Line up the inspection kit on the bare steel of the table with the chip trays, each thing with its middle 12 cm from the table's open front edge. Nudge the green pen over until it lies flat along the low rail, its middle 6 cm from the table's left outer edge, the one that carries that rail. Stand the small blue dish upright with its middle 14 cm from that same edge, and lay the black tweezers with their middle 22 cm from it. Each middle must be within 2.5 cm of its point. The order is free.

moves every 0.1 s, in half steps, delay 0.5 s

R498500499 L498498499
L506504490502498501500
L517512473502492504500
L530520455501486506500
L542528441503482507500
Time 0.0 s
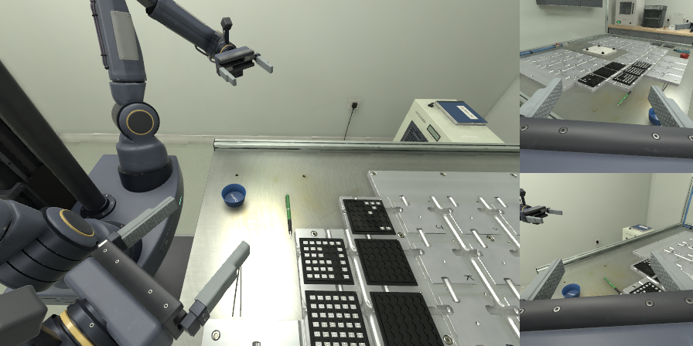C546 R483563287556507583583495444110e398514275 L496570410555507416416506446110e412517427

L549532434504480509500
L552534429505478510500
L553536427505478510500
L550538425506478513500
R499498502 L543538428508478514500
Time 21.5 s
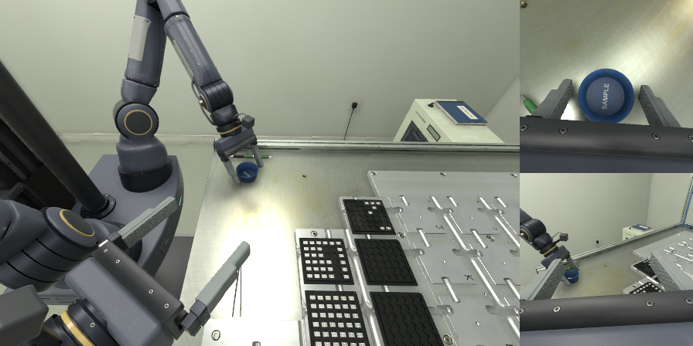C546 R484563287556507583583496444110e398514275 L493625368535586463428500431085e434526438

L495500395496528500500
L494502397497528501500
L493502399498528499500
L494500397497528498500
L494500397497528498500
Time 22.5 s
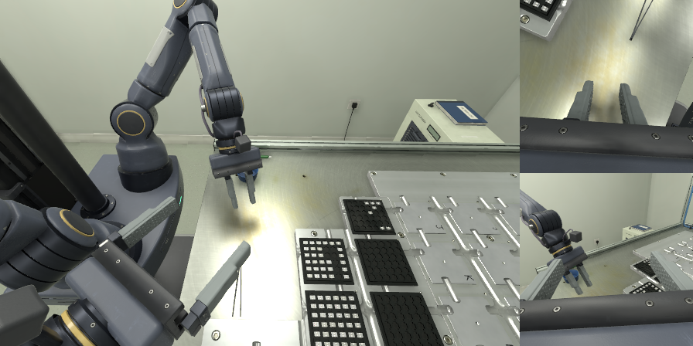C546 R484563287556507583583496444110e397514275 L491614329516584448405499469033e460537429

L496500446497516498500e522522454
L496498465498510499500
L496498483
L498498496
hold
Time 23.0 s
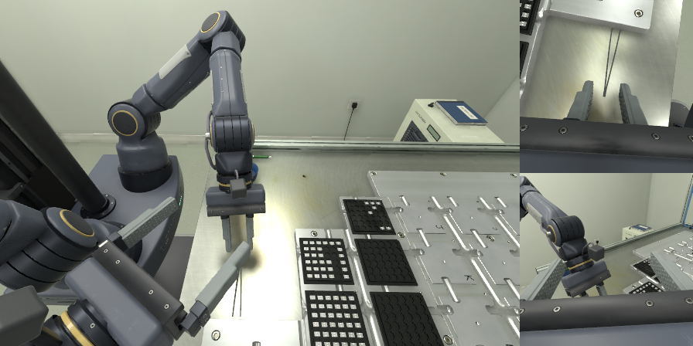C546 R484563287556507583583496444110e397514275 L490615302503583445400500494033e477547410

hold
hold
hold
L501498503
hold
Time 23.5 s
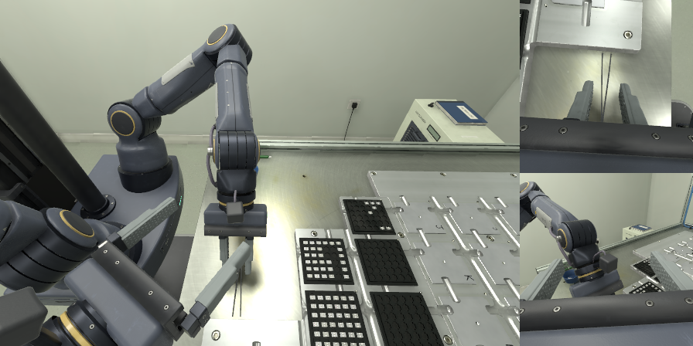C546 R484563287556507583583496444110e397514275 L489615293499583444400500502033e481551402

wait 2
L496512495
L497528489
L497538489
L498538492
L498536496
L498528499497500501500
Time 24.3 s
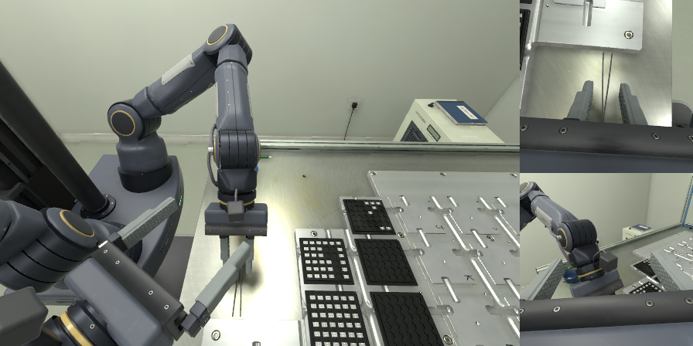C546 R484563287556507583583496444110e397514275 L489615293499583444400500502033e481551402

L498516503
L498504503
hold
L499498502501500498468
hold
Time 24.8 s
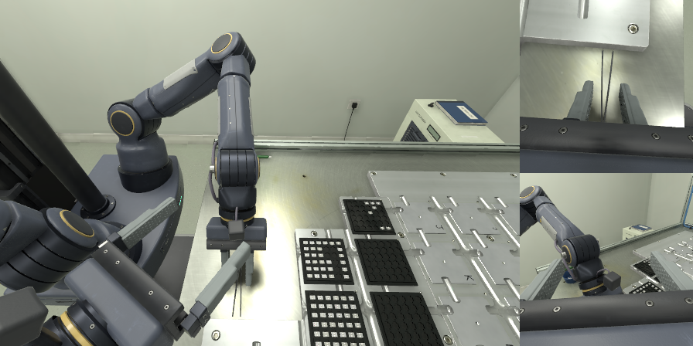C546 R484563287556507583583496444110e397514275 L489624290499583444400500502033e483555398

L497498501500500500500
hold
hold
L499498502
hold
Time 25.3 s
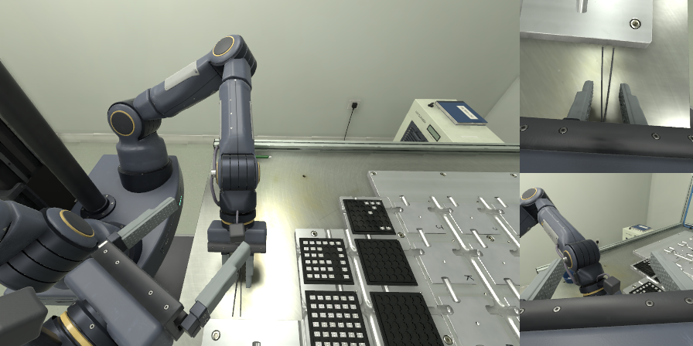C546 R484563287556507583583496444110e397514275 L489626290499582443400500502033e483555398

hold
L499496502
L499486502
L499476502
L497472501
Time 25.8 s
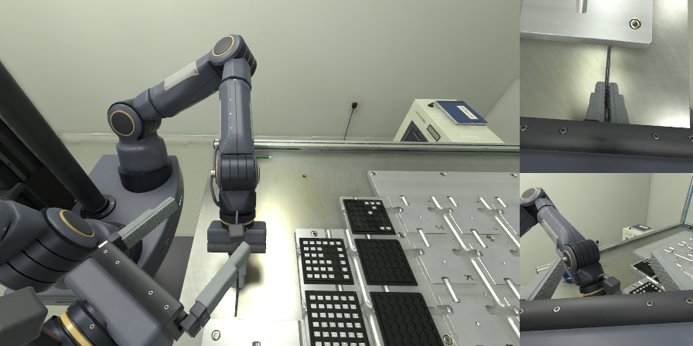C546 R484563287556507583583496444110e397514275 L489626290499582443400500502004e483555398

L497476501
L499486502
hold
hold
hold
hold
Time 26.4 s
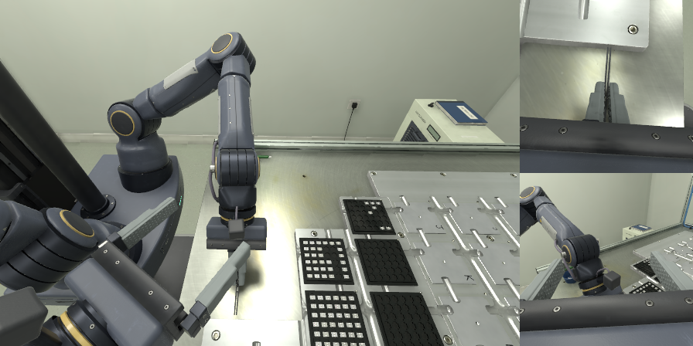C546 R484563287556507583583496444110e397514275 L489622290499582443400500502006e483554399

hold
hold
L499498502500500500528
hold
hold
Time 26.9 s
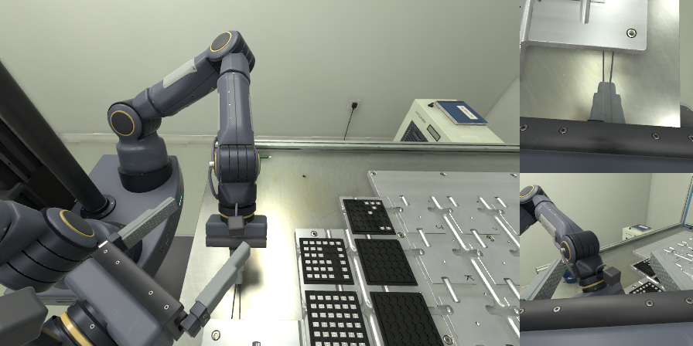C546 R484563287556507583583496444110e397514275 L489621290499582443400500502000e482554399

hold
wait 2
L497500501
L494510494
L494520487
L496524491
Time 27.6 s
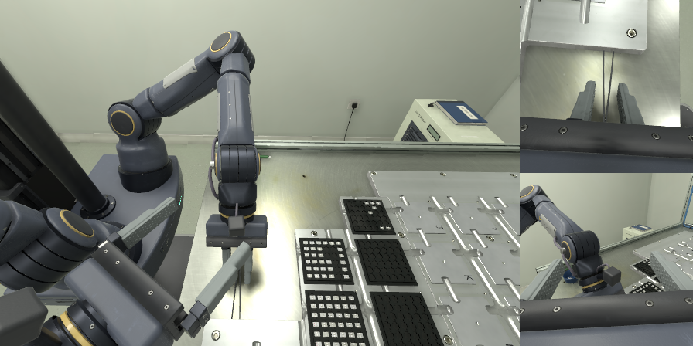C546 R484563287556507583583496444110e397514275 L489621290499582443400500502028e482554399

L497522498
L497514501
hold
L499498502
L498496503498500499472
hold
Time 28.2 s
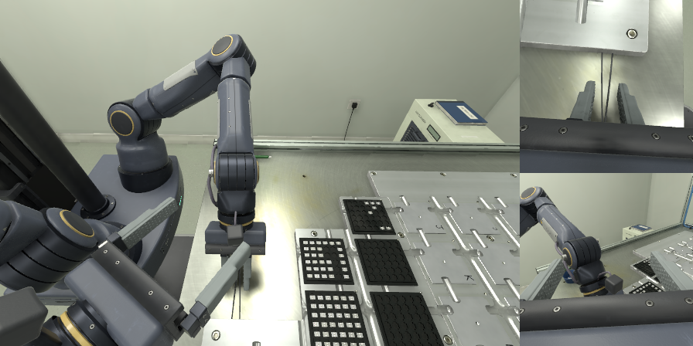C546 R484563287556507583583496444110e397514275 L489625288499582443400500502028e483555397

L499498502
hold
hold
hold
L499496502
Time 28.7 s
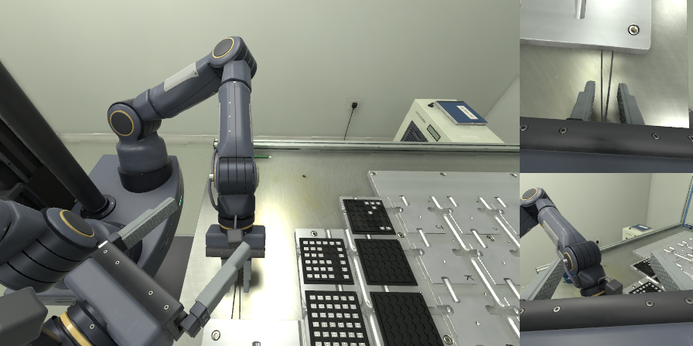C546 R484563287556507583583496444110e397514275 L489626288499582443400500502028e484556396

L500486504
L498476506
L497474508
L497478508
L498486506
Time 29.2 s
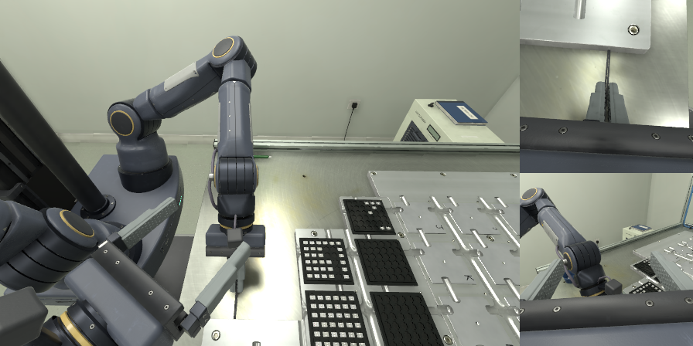C546 R484563287556507583583496444110e397514275 L489626288499582443400500502004e484556397

hold
hold
L497498501
hold
hold
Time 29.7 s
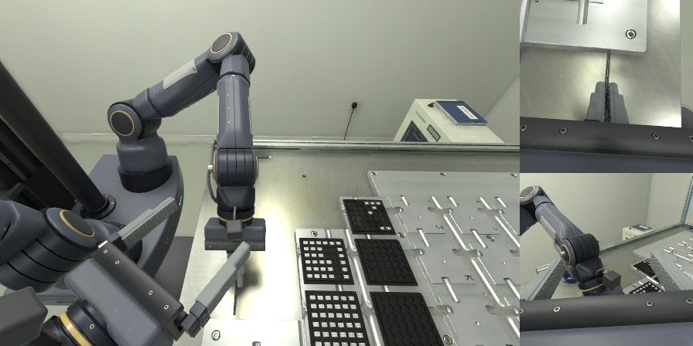C546 R484563287556507583583496444110e397514275 L489622289499582443400500502004e483554399

L499496509500492500500
L500492519500484500500
L500486533500476500500
L500486540500470500500
L501486548500466500500
L501490550500464500500
L504494554500464500500
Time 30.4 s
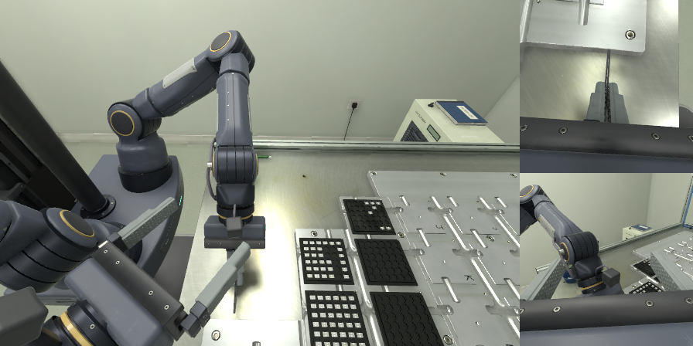C546 R484563287556507583583496444110e397514275 L489621290500582443400500500004e482553399

L503498556500464500500
L501498555502464501500
L501498555502464501500
L501500558500462500500
L501500555500462500500
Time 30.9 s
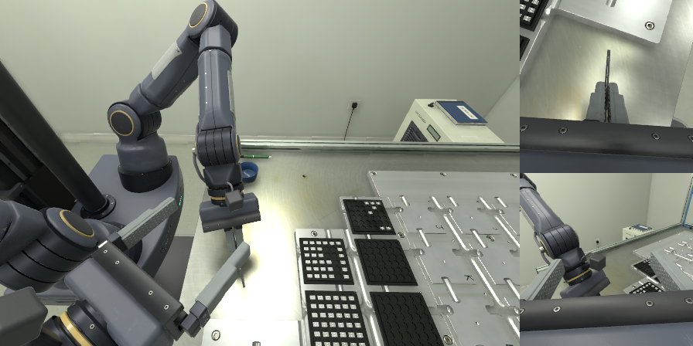C546 R484563287556507583583496444110e397514275 L490618301516582445404500472004e471538404

L501498555500462500500
L503498556501464498500
L500500559501462498500
L499500558500462500500
L499500558500462500500
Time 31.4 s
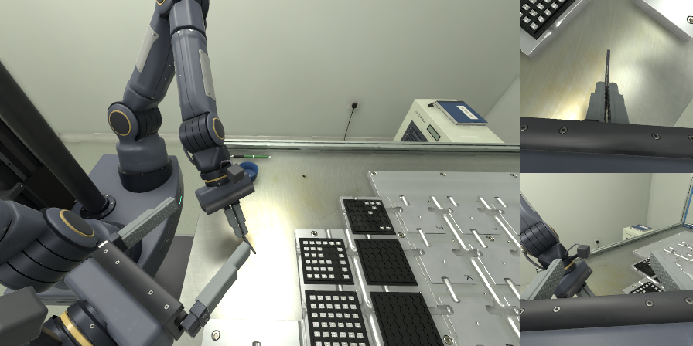C546 R484563287556507583583496444110e397514275 L491618316534582454419500441004e456526406

L500498557502464501500
L500498557502464501500
L500500557500462500500
L500508549500462500500
L499514542500464500500
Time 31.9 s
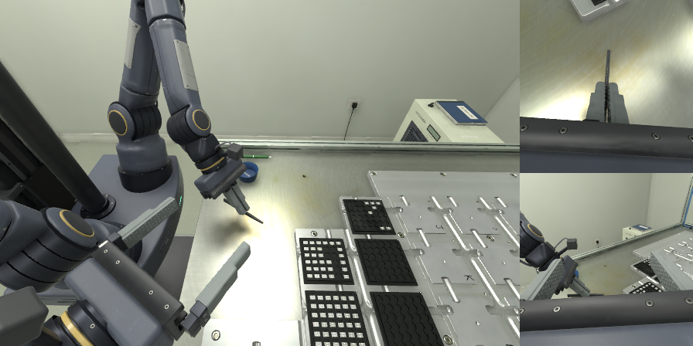C546 R484563287556507583583496444110e398514275 L491618331548582468445500417004e444520407

L497524527501468498500
L499532513501472498500
L498532503500482500500
L497524501499492502524
L496514502
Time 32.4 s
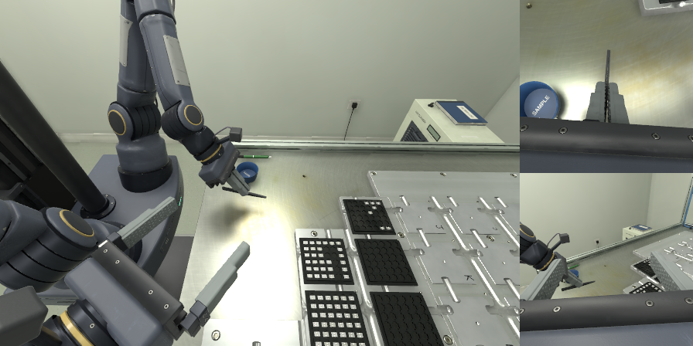C546 R483563287556507583583496444110e397514275 L492618346556582487477500403004e439518408

hold
L499500502
hold
hold
hold
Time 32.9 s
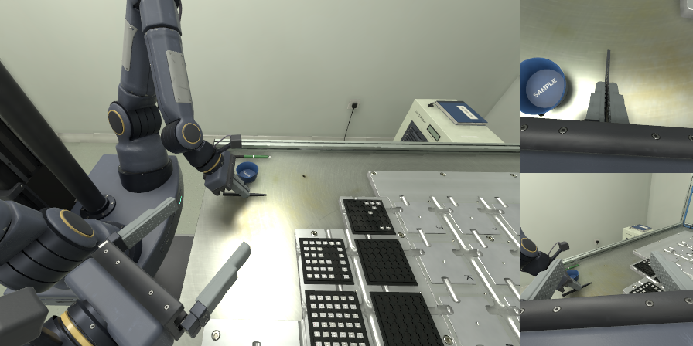C546 R484563287556507583583496444110e397514275 L492626349557582499498500400004e445519401

hold
L497480501
L497460501500498500540
L496440502500498500540
L493426500500500500540
L485420502501500498540
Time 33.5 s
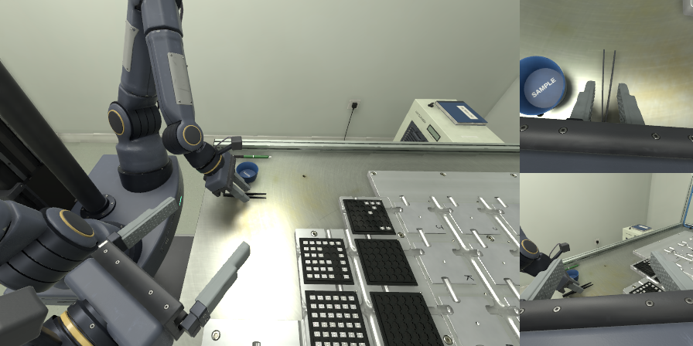C546 R484563287556507583583496444110e397514275 L492626349557582499498500400028e446520401

L476416501501500498540
L473424502500500500540
L476434501500500500540
L483452501500500500540
L488468500500500500531
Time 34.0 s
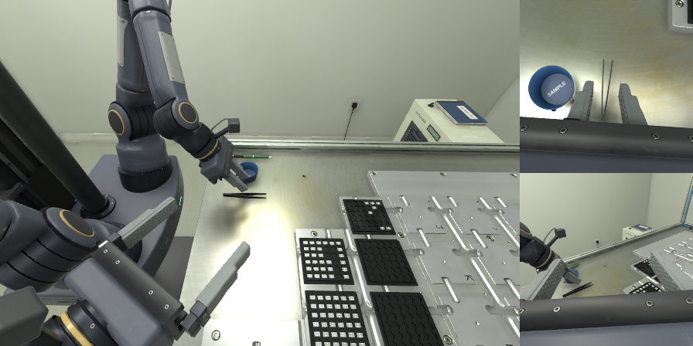C546 R484563287556507583583496444110e398514275 L491612350557582499498500400039e437517407

L493484500
hold
L499498502
hold
hold
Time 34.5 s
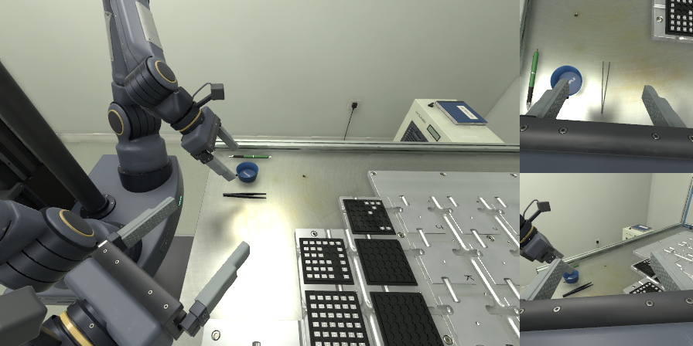C546 R483563287556507583583496444110e398514275 L485595350557582499498500400101e424515416

hold
hold
hold
hold
hold
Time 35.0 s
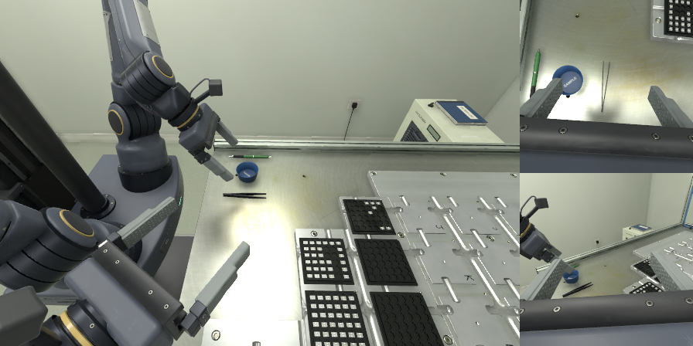C546 R484563287556507583583496444110e397514275 L484594350557582499498500400110e423515416

hold
hold
hold
hold
hold
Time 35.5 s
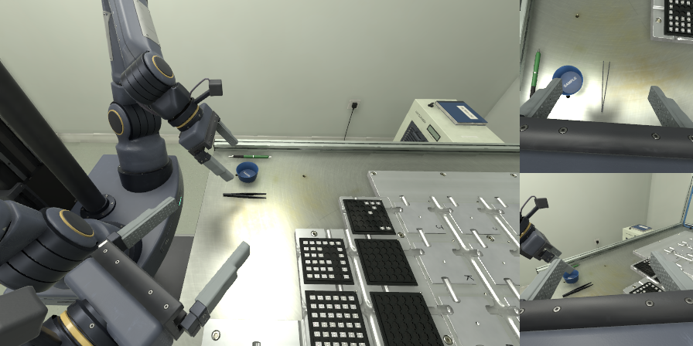C546 R483563287556507583583496444110e397514275 L484594350557582499498500400110e423515416

done
